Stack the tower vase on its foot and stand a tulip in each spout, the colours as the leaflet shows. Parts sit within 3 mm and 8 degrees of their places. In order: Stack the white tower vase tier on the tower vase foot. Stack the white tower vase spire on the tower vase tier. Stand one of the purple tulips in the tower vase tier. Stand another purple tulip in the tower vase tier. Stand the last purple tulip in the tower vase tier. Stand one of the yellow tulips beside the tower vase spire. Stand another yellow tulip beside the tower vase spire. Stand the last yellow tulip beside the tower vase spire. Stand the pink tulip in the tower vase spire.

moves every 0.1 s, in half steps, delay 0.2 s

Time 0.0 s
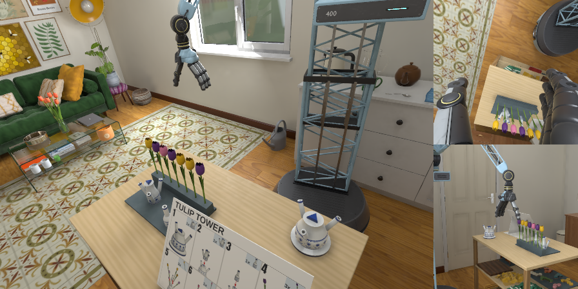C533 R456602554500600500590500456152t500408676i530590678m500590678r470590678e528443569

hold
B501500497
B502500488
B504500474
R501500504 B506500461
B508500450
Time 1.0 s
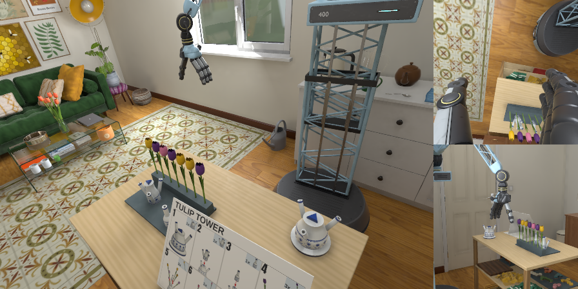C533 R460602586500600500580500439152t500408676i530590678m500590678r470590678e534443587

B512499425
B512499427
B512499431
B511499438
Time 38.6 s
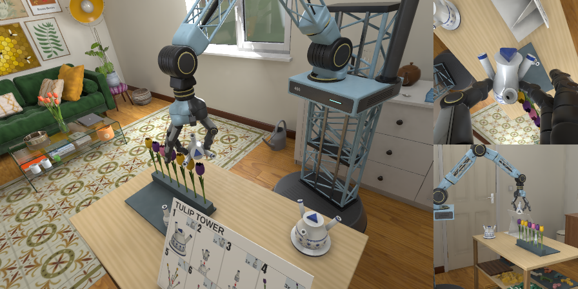C533 R473611415504600499403503478049t500463675i530597676m500536678r470597676e542480483

R571520474489476475500
R577518470487476475500
R579514469487476475500
R581512469485474474500
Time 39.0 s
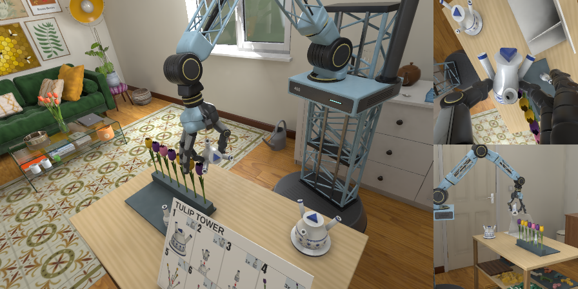C533 R487615410520598494409516462049t500463675i530597676m500536678r470597676e538483485

R581510471483474474500
R579510471483476474500
R579510469481476475500
R581512469481476475500
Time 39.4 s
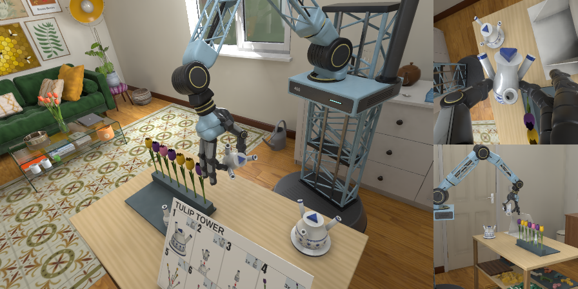C533 R504618403538592489421526444049t500463675i530597676m500536678r470597676e533486487

R579512471481478475500
R579516471478480476500e456542513
R579520469476480476500
R579524471476480476500i500499500m500468489
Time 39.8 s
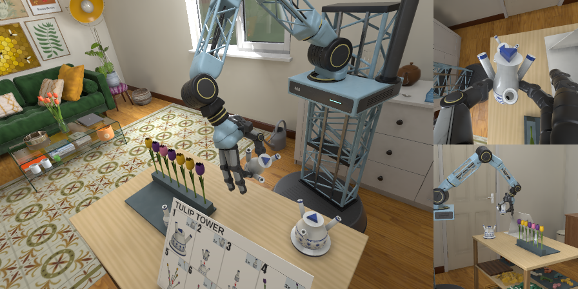C533 R521621397554583485436528428049t500463675i530597676m500536678r470597676e526493489

R576528472476480478500
R574534471474482477500
R572538473474484477500i500499500
R572542473474484477500
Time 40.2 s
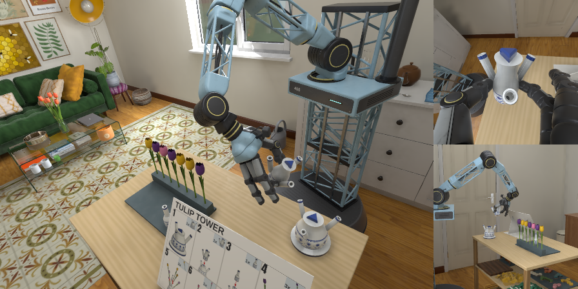C533 R537626390569570481452524415049t500463675i530596676m500536678r470597676e516505490

R571548474471484478500
R567554475471486478500
R557560478471488478500
R548564480473490481500
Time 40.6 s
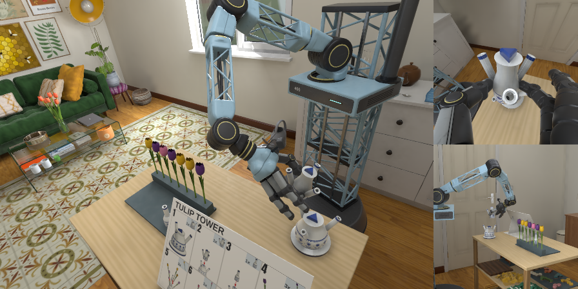C533 R552635385581554478466513407049t500463675i530595676m500536678r470597676e505524489

R533564488476492484500
R518558495481494488500
R506544500
R502530501497500497500
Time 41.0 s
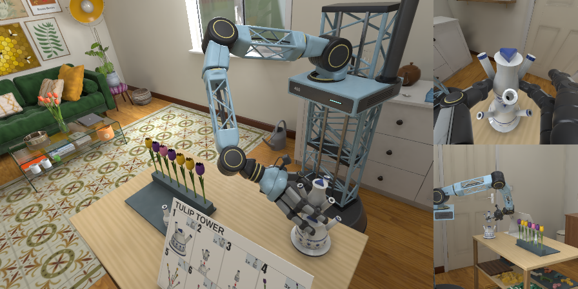C533 R560648382588540475473500404049t500463675i530595676m500536678r470597676e498547488

R501514498
hold
hold
R501498503
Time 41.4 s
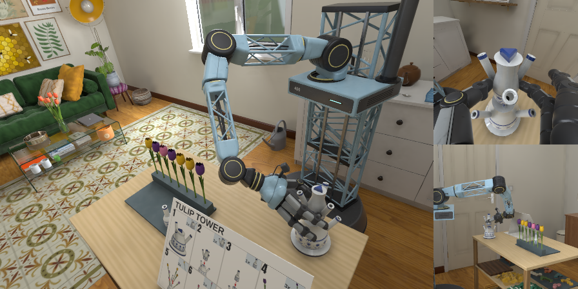C533 R560652381589539475473499404049t500463675i530595676m500536678r470597676e497552488

hold
R499502502499500502500
R497506501501498503500
R497508503501498503500
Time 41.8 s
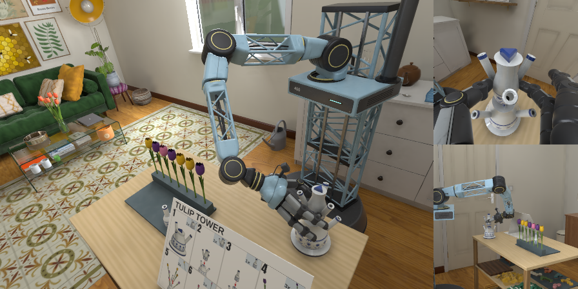C533 R560652382588539475473499404049t500463675i530595676m500536678r470597676e497551488

R496508501501500503500
R497508503501500503500
R497510501
R499510502
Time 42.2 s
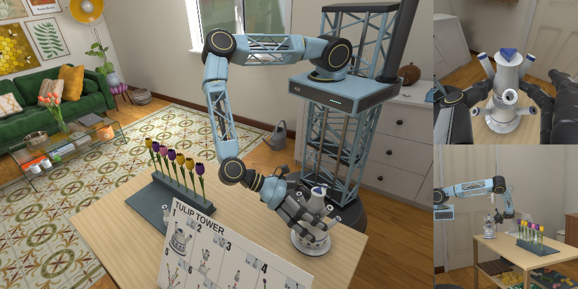C533 R559654382588541476474499404049t500463675i530595676m500536678r470597676e497551487

R499510502
R499510502
R500512500
R500510500
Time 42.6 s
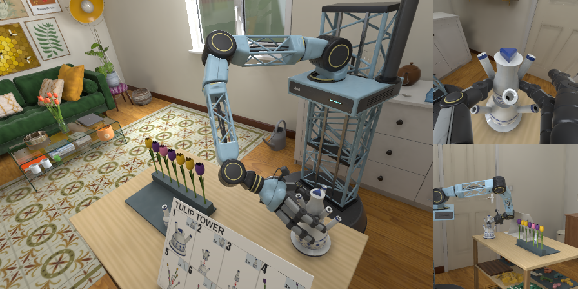C533 R559657382588541476474500403049t500463675i530595676m500536678r470597676e497553486

R500508500
R500508500
R500510500
R500498500
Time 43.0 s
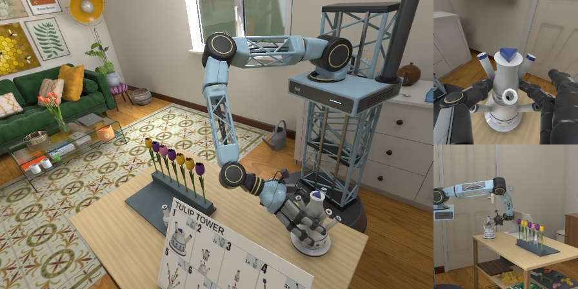C533 R559659382588541476474500403049t500463675i530595676m500536678r470597676e497554486

hold
hold
hold
hold
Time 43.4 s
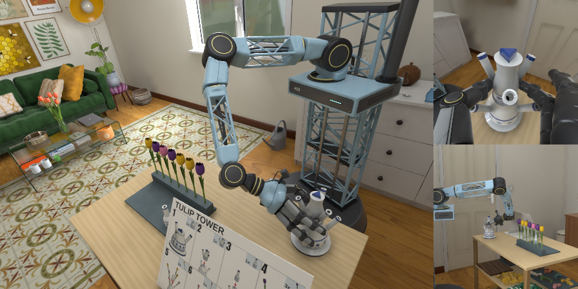C533 R559659382588541476474500403049t500463675i530595676m500536678r470597676e497554486

hold
R500502500t500514497m500475492
R500504500t500505499m500491498
Rt500499500m500501500
hold
Rt500499500
Rt500499500m500501500
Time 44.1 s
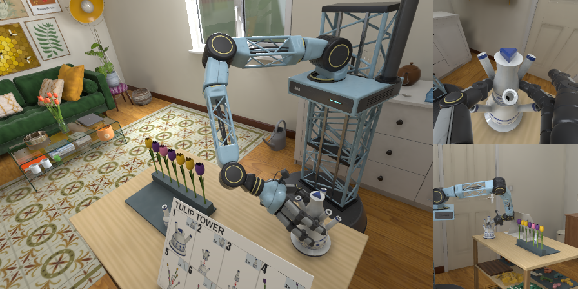C533 R559659382588541476474500403052t500462675i530595676m500537678r470597676e497555486

R500498500t500497500m500503500
R497496501t500493500i500510495m500507500r500509495
R484488505t500489500i500519489m500509500r500516490
R463480511i500520488m500508500r500516490
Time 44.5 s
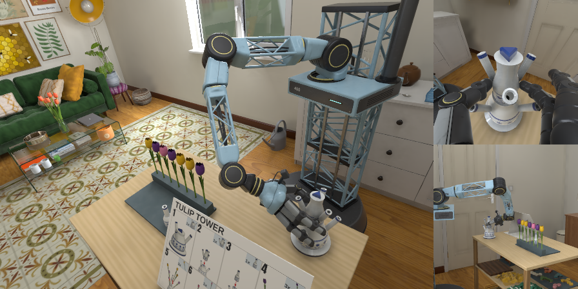C533 R559659382588541476474500403059t500459675i530597675m500541678r470598675e497554486

R436470517499500502500i500518488r500516489
R419460522501500503500i500512491r500513491
R414448527505500510500i500507494r500509493
R413440529508502520500i500504497r500505496
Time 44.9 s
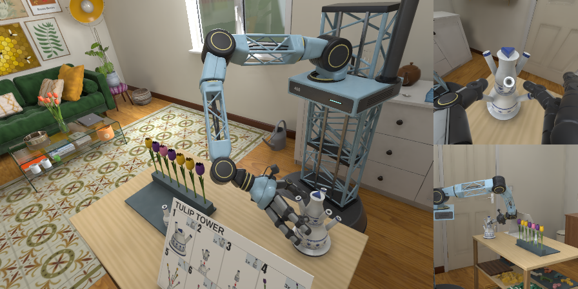C533 R547653386587542476474499404075t500450675i530620661m500548678r470620661e496550490

R417432530511502525500
R419430531514502523500i500501499
R419430531514502523500
R419432531513504525500i500501499
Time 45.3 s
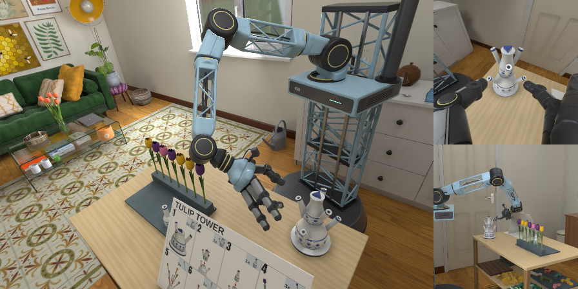C533 R530640392579557478472502404075t500450675i530624657m500548678r470624658e501530495

R417432530513504525500i500504496
R415434529511504525500
R412438526511502525500i500503497
R408444525512504523500i500504497
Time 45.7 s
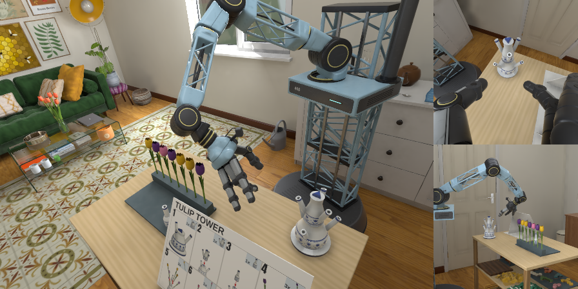C533 R512627398568571481467505406075t500450675i530622659m500548678r470624657e509513497

R405452520512504523500
R400460518511504525500i500502498
R397472513511504525500
R396486511509504524500
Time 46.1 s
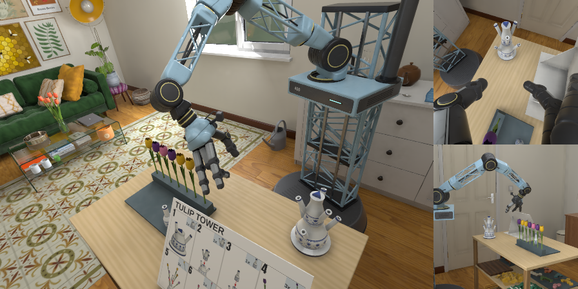C533 R492616403554583485463507407075t500450675i530625656m500548678r470624657e514505497

R394504508509504524500
R395520506509504524500
R400536504509506524500
R403552502509506526500
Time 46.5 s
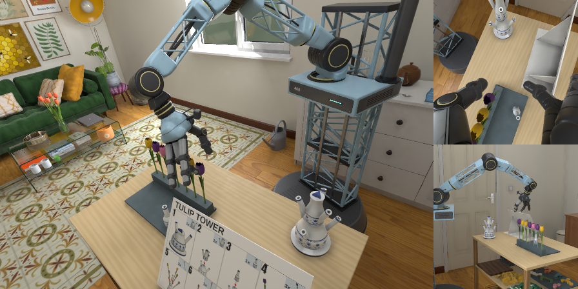C533 R470616406540591489459507409075t500450675i530625657m500548678r470624657e514507491

R409562502509506526500e484542470
R415570502509504526500
R422578502509504526500
R426584502507506525500
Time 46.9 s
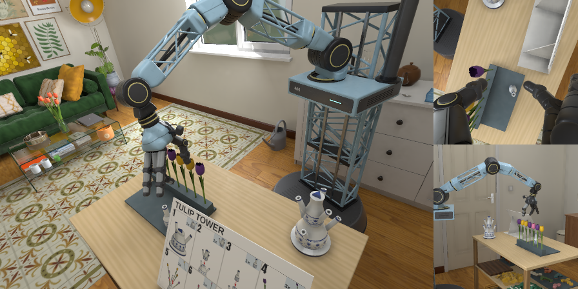C533 R450628407524597494454506411075t500450675i530625657m500548678r470624657e511516485

R435590500507506525500
R441594500507506525500
R460588500505504523500
R477576499503502518500
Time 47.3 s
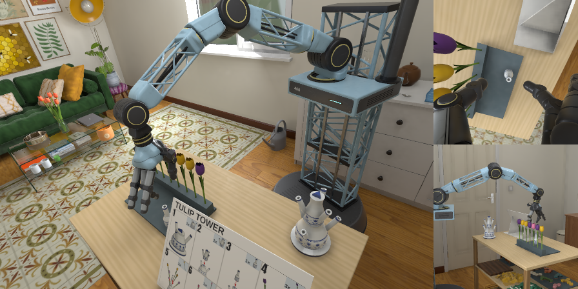C533 R435645408508600498450503413075t500450675i530625657m500548678r470624657e508526478

R492554499503500511500
R499536497500500506500
R500518500
hold
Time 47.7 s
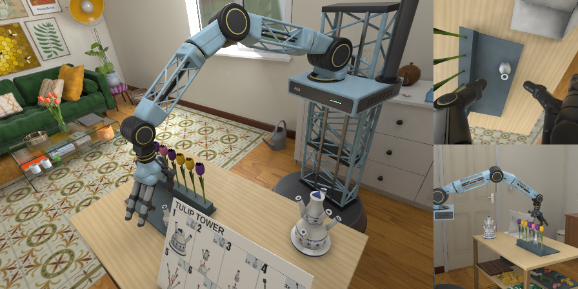C533 R432657408501600500449500414075t500450675i530625657m500548678r470624657e508531474

hold
R503500499
hold
hold
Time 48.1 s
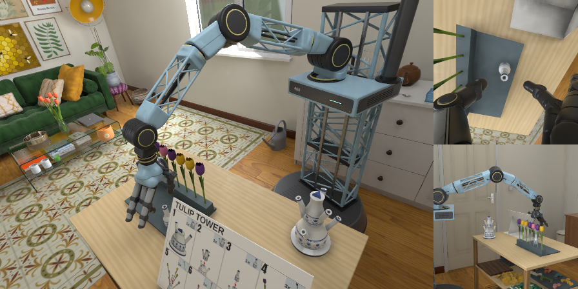C533 R432658408500600500449500414075t500450675i530625657m500548678r470624657e508531474

hold
R502500501
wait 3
R499516502t500504501m500496500
R499534502t500507501m500493500
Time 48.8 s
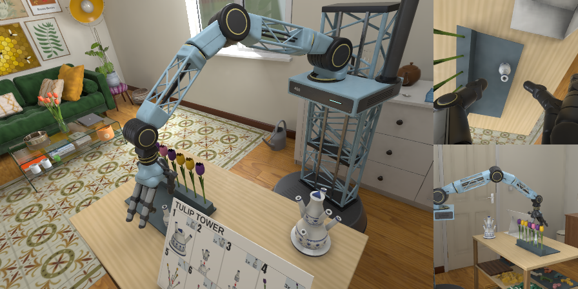C533 R432658408500600500449500414075t500450675i530625657m500548678r470624657e508531474

R501558504t500510500m500490500
R501572504t500511500m500489500
R501582504t500512500m500489500
R501582504500500500500t500512500m500489500e482558496
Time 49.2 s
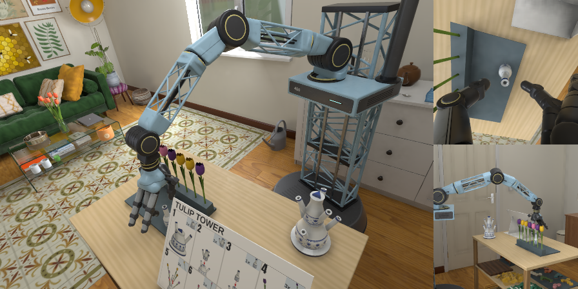C533 R432668408500600500449500414057t500459676i530625657m500539678r470624657e506537473

R501570503t500512500m500488500
R499552502t500501500m500498500
R500532500t500504499i500497502m500493498r500499501
R501524498t500505498i500494505m500492497r500497503
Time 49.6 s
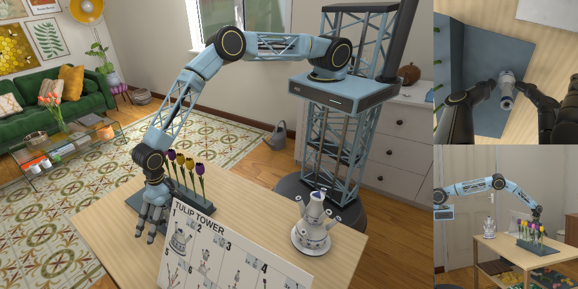C533 R432682409500600500449500414036t500469676i530625657m500528679r470624657e503547472

R500514500t500508498i500493506m500490497r500495504
Rt500508498i500493505m500490498r500494505
Rt500509498i500492506m500489498r500494504
Rt500510497i500492506m500488497r500493505
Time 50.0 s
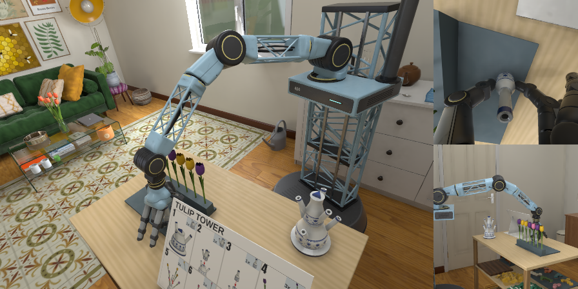C533 R432685409500600500449500414034t500469676i530617663m500527677r470619661e503549472

Ri500494504m500487496r500492506
Rt500511497i500493505m500486496r500492505
Rt500512497i500494504m500485496r500492505
Ri500494504m500484495r500494504
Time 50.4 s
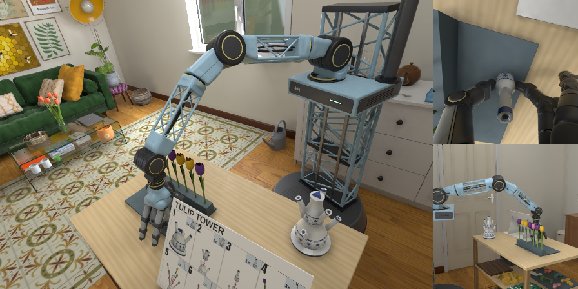C533 R432685409500600500449500414034t500470675i530609669m500527677r470610668e503549472

Rt500513497i500496502m500482495r500494504
hold
R500500500t500515496i500497501m500480494r500496502
R500482500i500495502m500479493r500497501
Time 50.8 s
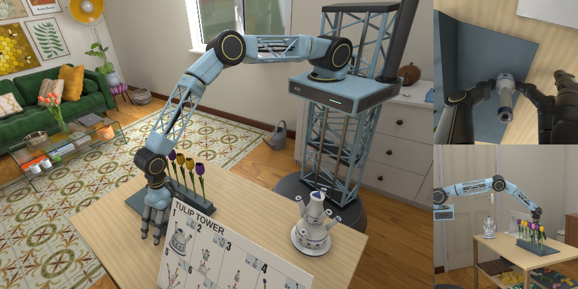C533 R432685409500600500449500414034t500470676i530603673m500527677r470603673e503549472

R502458501i500494503r500497501
R502424501500502500500i500495502r500496502
R505400504500504500500r500495502
R507386504500504500500
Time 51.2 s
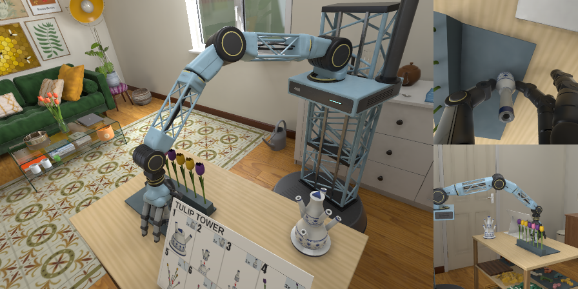C533 R433677409500600500449500414033t500470676i530597675m500527678r470599675e504543473

R513384504501504498500
R520384502501504498500
R527386500501504498500
R536386499503504499500
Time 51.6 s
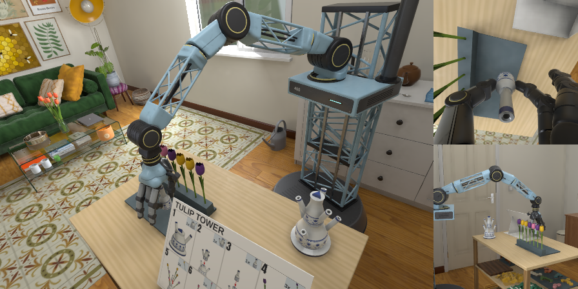C533 R435654410500600500446499416033t500470676i530595676m500527678r470594676e509525476

R543390497501504498500e538420519
R555398492501504498500e543422518
R564404491501504498500e548422513
R577412483501504498500e554424507
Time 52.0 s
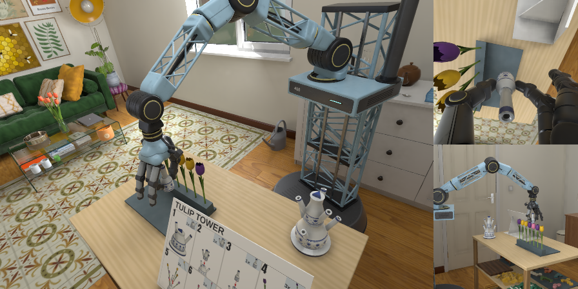C533 R444632409500600500444500417033t500470676i530595676m500527678r470594676e518508480

R584422479501504498500e557428506
R593436477501504498500e558434502
R600444477501504498500e559438500
R605454473503504499500e559444498
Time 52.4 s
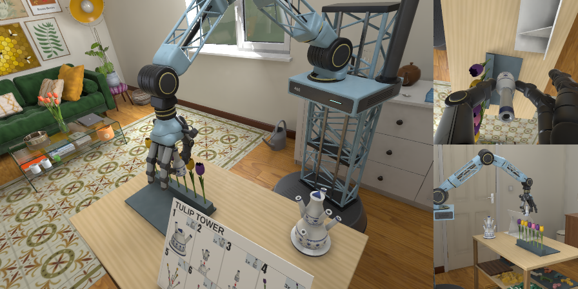C533 R461616405500600499441499419033t500470676i530595676m500527678r470594676e530492481

R605462473503506499500
R608470471
R610476470501504498500
R612482471501504498500
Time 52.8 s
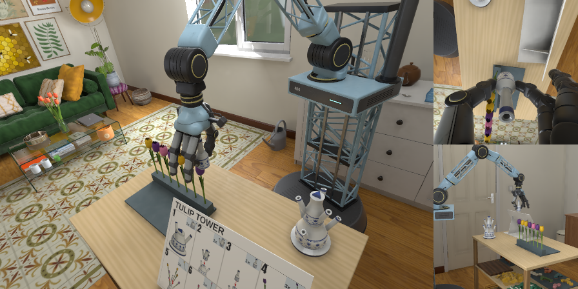C533 R482608400499600500438500421033t500470676i530595676m500527678r470594676e542481480

R612488473501504498500
R612494473501504498500
R612498471500504500500
R612504471500504500500
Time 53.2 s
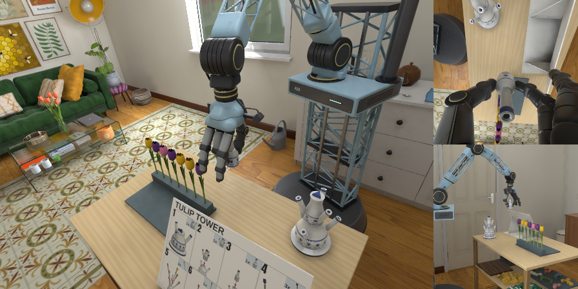C533 R506605394500600501436500423033t500470676i530595676m500527678r470594676e554474478

R614508473501504498500
R610514477499504497500
R610520477499506497500
R608526478500506500500
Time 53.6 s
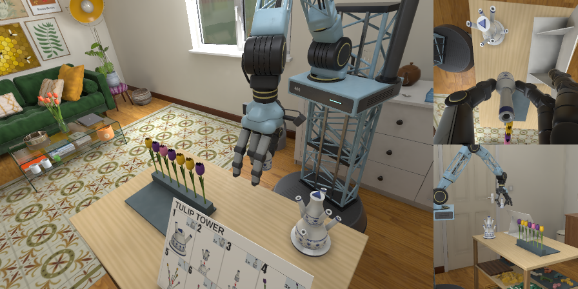C533 R529607388500600500434500425033t500470676i530595676m500527678r470594676e564470475

R608532478500504500500
R603542479500504500500
R594552482e514512463
R569560488501504498500e504520461
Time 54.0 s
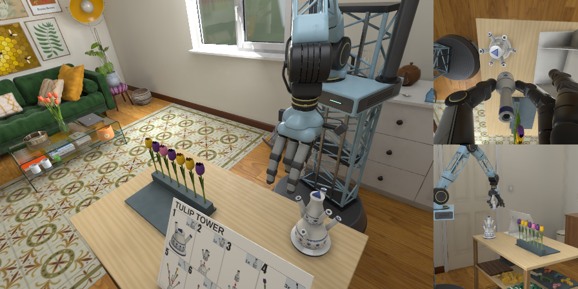C533 R551614383499600500431500428033t500470676i530595676m500527678r470594676e571469468

R540562494e497522463
R517548499e494518473
R506530500
R499514502
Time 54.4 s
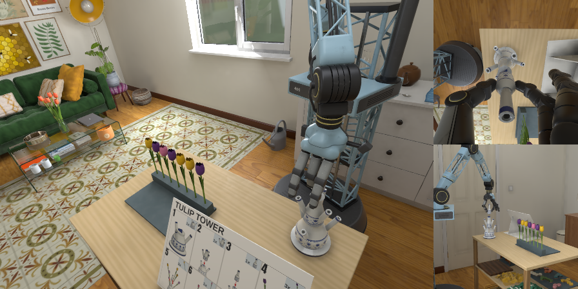C533 R561626381500600501430501429033t500470676i530595676m500527678r470594676e571474461

hold
hold
hold
hold
hold
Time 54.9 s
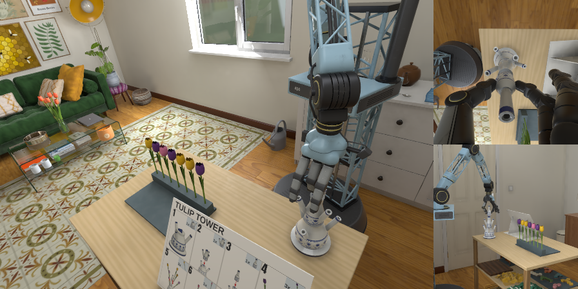C533 R561628381500600501430501429033t500470676i530595676m500527678r470594676e571474460

R498498499
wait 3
R500500500499500502500
R500502500497502501500
R502504501497502503500
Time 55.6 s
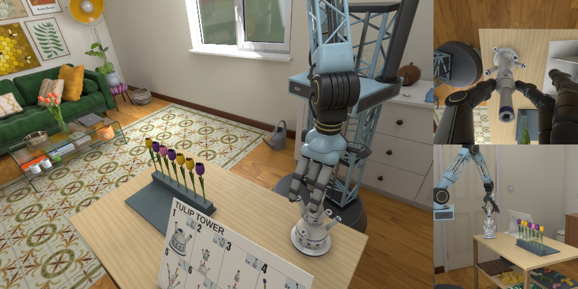C533 R561628381500600500430500429033t500470676i530595676m500527678r470594676e571474460

R501506503
R503508503499502502500
R501510503
R499510502
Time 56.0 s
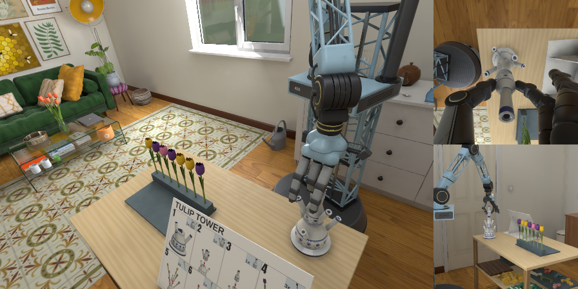C533 R561629381498600499429498430033t500470676i530595676m500527678r470594676e572474459

R500510500
R500510500
R500512500
R499512502
